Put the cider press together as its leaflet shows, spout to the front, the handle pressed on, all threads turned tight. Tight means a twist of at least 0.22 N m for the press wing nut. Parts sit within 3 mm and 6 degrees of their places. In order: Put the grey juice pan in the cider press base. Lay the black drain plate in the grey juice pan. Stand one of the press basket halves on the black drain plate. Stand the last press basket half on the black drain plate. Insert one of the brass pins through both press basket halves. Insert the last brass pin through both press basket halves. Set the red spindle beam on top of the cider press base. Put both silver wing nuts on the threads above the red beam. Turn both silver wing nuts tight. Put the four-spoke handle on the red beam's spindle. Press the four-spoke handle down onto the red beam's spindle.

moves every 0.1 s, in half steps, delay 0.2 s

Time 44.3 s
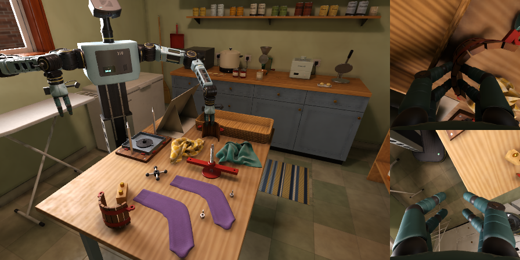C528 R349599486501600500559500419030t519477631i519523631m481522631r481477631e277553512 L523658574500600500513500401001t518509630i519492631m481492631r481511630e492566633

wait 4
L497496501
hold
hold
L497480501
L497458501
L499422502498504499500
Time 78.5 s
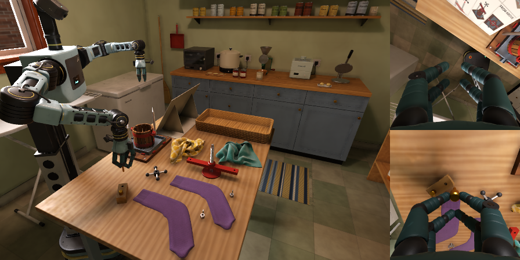C528 R426645452499600500539500592012t518485630i519514631m481505628r481494628e373560406 L407599632500600500513500401020t518518631i519482631m481482631r481518631e335553655

R531484648502516501500
R531484648502516501500
R531484648502516501500
R533484648502516501500
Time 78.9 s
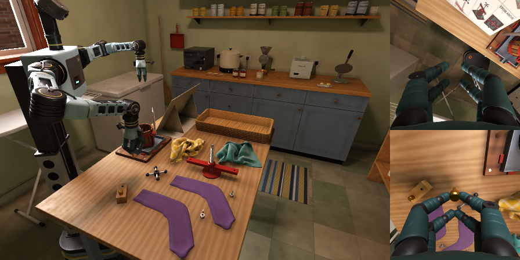C528 R431642474498600500546501589012t518485630i519514631m481505628r481494628e389564415 L408599632500600500513500401020t518518631i519482631m481482631r481518631e335553655

R533486648502514501500
R532484650502514501500e582514615
R530484650502514501500e574510622
R531484648503516499500e564508627
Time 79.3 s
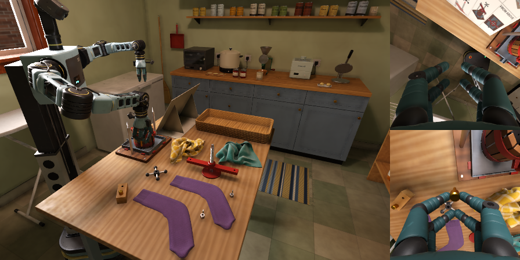C528 R437640497497600500553501585012t518485630i519514631m481505628r481494628e404567431 L408599632500600500513500401020t518518631i519482631m481482631r481518631e335553655

R533484644503516499500e553508631
R530486630503514499500
R524488608503512499500
R514492571
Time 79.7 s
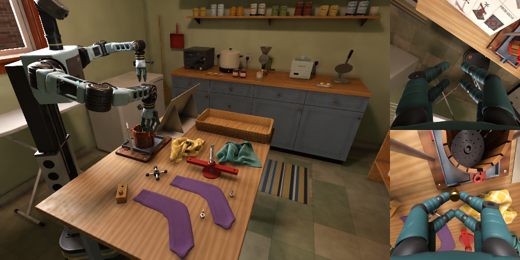C528 R443638522497600501561501579012t518485630i519514631m481505628r481494628e413568450 L408599632500600500513500401020t518518631i519482631m481482631r481518631e335553655

R506494537
hold
R500498500501500498500
hold
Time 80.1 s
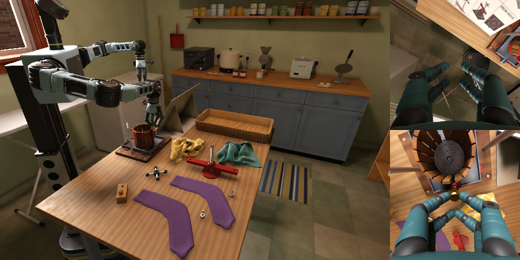C528 R444637529497600502563501578012t518485630i519514631m481505628r481494628e415569459 L408600632500600500513500401020t518518631i519482631m481482631r481518631e335553655

hold
hold
hold
hold
